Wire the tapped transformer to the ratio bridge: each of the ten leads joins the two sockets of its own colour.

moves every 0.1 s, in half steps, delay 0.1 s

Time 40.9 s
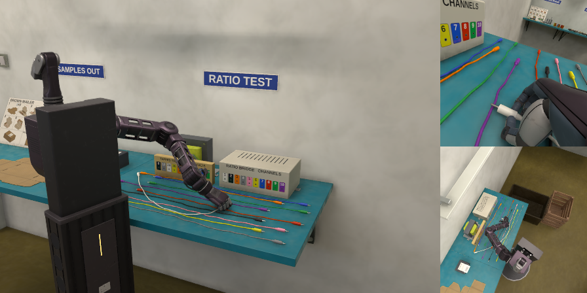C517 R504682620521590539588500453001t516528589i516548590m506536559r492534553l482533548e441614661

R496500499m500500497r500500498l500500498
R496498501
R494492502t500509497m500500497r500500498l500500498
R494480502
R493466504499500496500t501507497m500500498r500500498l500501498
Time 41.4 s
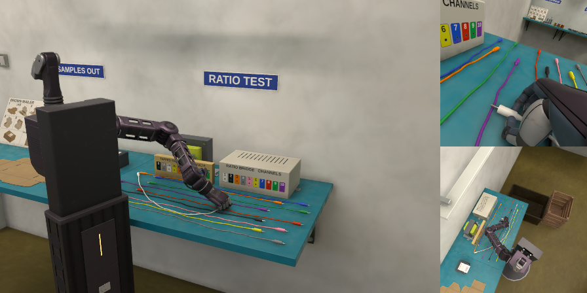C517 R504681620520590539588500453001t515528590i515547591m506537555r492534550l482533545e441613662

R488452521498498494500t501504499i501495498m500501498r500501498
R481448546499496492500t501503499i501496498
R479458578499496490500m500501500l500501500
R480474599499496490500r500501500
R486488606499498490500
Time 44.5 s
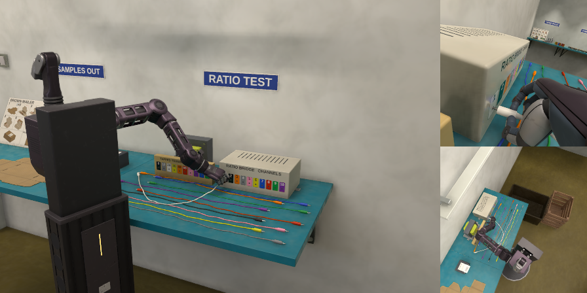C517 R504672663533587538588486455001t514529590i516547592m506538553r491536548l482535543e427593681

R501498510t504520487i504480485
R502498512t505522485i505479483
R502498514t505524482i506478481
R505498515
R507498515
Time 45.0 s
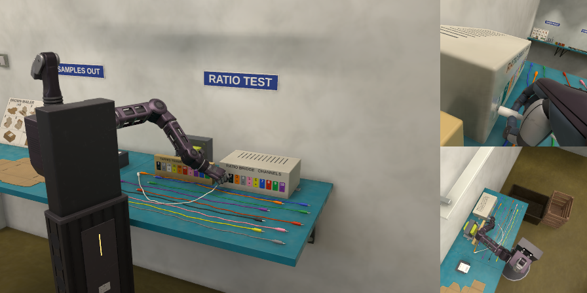C517 R504672664532587537588486455001t514529590i515547591m506538553r491536547l482535543e427593681

R505498515m500500499
R506498517
R504498518
R502498520
R502496520
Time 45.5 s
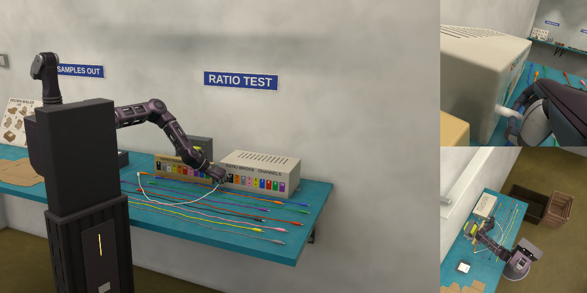C517 R505672665533587537588486455000t513530589i515547591m506538552r491536547l482535543e427593681

R504496518
R506496517
R507496515
R504496513
R501496510
hold
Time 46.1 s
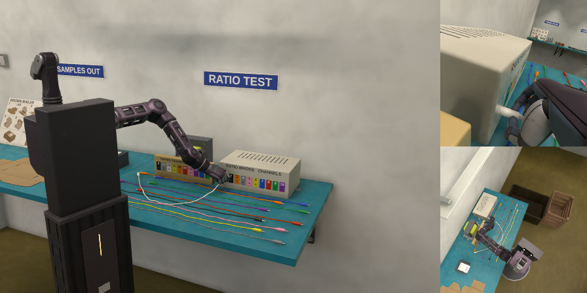C517 R505672665533587537588486455000t512530589i515547591m506538552r491536547l482535543e427593681

hold
Rt504519489i504482487
Rt501507497i501493497
Rt500499500i500501500
R501498510t501497500i500503500
Rt501495500i499504500
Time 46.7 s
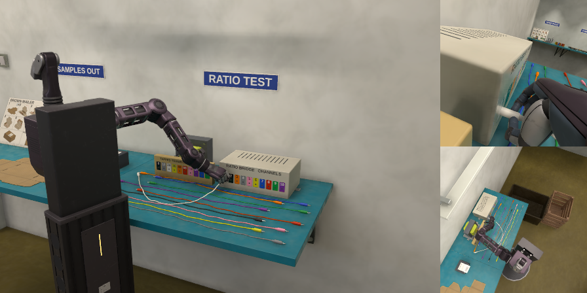C517 R505671666533587538588486455002t511529589i515548592m506538552r491536547l482535543e427593682

Rt502494501i499506500m500499504r500498502l500499503
Rt501497501i499505500m500498506r500499502
Rt502499501i500503500m499499507r500498505l501499505
R497496499m499500505l501499503
R494484496m500500504l500500501
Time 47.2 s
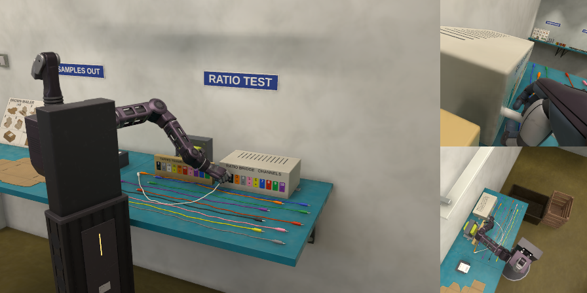C517 R505672666533587538588486456010t514523591i515555592m505536559r491534551l482533547e427593682

R491468490498500501500r500500502l500500501
R477452488496496501500l501499502
R458444488493492504500r500500502l501499502
R432448497486482509500r500500502
R411458506481476512500l500500501
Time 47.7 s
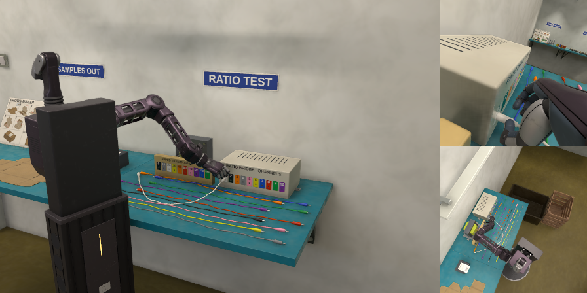C517 R500663664530589536590486459010t514523591i515555592m506536562r492534554l482532549e421584685

R400472516479470513500
R396482523481468512500
R399490531484464509500
R400494537486462509500
R403498538486462509500e451466512
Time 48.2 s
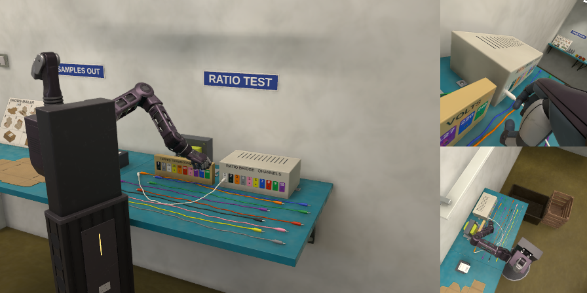C517 R476657669513595527598490486010t514523591i515555592m506536562r492534555l482532550e408574690

R403498538486462509500e449466510
R401498538487462506500e444470510
R400496535487464504500e438474510
R394494524487464504500
R392488512489466504500
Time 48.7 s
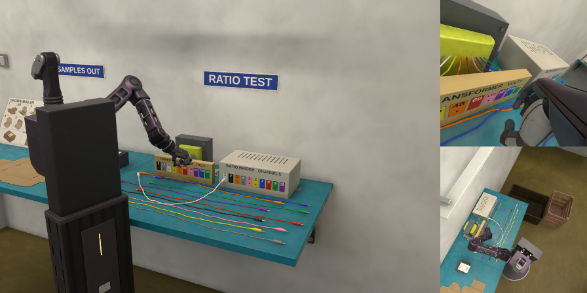C517 R452657677502598518598495517010t514523591i515555592m506536562r492534555l482532550e393566693

R416488500493476504500
R455492498
hold
hold
hold
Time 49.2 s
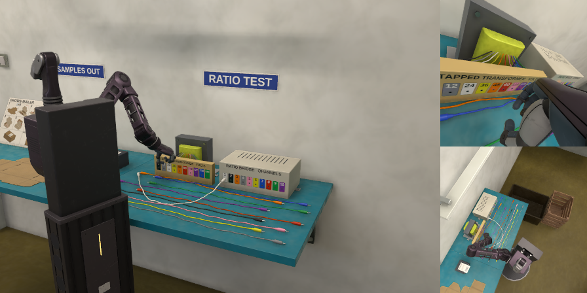C517 R438655678498599513595498531010t514523591i515555592m506536562r492534555l482532550e386564693

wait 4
R499500498
hold
hold
R499496498
R499488498e500488500
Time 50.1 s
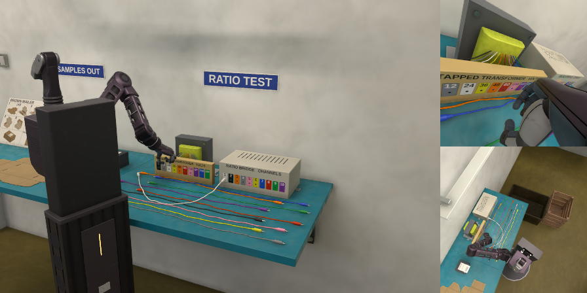C517 R439655678497599514595498530010t514523591i515555592m506536562r492534555l482532550e386564693

R499474498e500474500
R497460499e500460500
R497448499e497450499
R497440499e495442497
R499444498e497446499
